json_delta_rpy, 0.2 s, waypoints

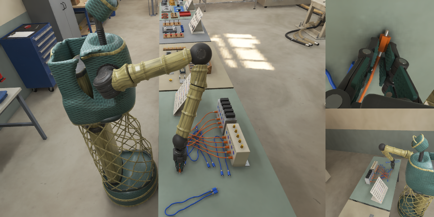R 434 -459 20, -2 -7 -100, -99 12 1, 13. Base. Camera 307 -1196 1141, 4 76 -65, 99 -10 -5

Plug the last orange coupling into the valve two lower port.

{"arm": {"position": {"x": 0.2, "y": -0.3, "z": 3.7}, "grip": 0.00}, "base": {"forward": 0.0, "left": 0.1, "turn_left": 0.0}}
